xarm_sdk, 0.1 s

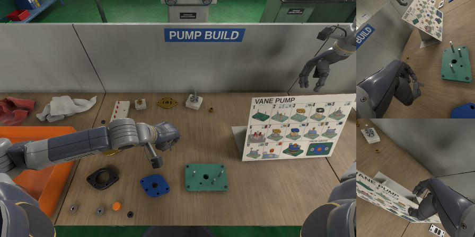R 560 -495 304, -47 -1 -88, 88 2 -47, 40, tips 15 20 124, 24 75 125, 6 74 125, -10 40 66, -21 39 60. L 388 27 160, 6 -6 -100, -61 78 -8, 0, tips 17 -35 106, 19 -54 108, 7 -43 69, -10 -41 61, -21 -40 55. Base. Head 0 53. Camera 108 -1 706, 60 0 -80, 0 -100 0
right.set_servo_cartesian([559.8, -495.3, 304.1, -151.7, 0.1, 91.4])
right.set_gripper_position(353)
right.move_thumb(14.7, 19.6, 124.3)
right.move_index(23.6, 74.6, 125.2)
right.move_middle(6.0, 74.2, 125.1)
right.move_ring(-10.2, 40.3, 65.9)
right.move_little(-21.2, 38.7, 59.7)
left.set_servo_cartesian([388.5, 27.1, 159.9, -175.2, 0.4, -141.9])
left.set_gripper_position(0)
left.move_thumb(17.3, -34.9, 106.2)
left.move_index(18.8, -54.1, 107.9)
left.move_middle(6.5, -43.3, 68.6)
left.move_ring(-9.6, -41.0, 60.6)
left.move_little(-21.5, -40.0, 55.3)
base.move(0.0, 0.0, 0.0)
head.move(0.0, 53.0)

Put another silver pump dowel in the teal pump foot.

right.set_servo_cartesian([559.8, -495.4, 304.3, -151.7, 0.1, 91.4])
right.set_gripper_position(355)
right.move_thumb(14.4, 20.3, 124.2)
right.move_index(23.3, 75.1, 125.2)
right.move_middle(5.7, 74.4, 125.0)
right.move_ring(-10.2, 40.4, 65.8)
right.move_little(-20.8, 38.6, 59.8)
left.set_servo_cartesian([355.6, -13.3, 172.4, -175.1, 0.2, -149.4])
left.move_thumb(17.5, -37.1, 105.3)
left.move_index(19.1, -52.3, 106.9)
left.move_middle(6.5, -43.3, 68.5)
left.move_ring(-9.7, -41.1, 60.4)
left.move_little(-21.2, -40.0, 55.3)
base.move(-0.2, 0.1, 0.0)
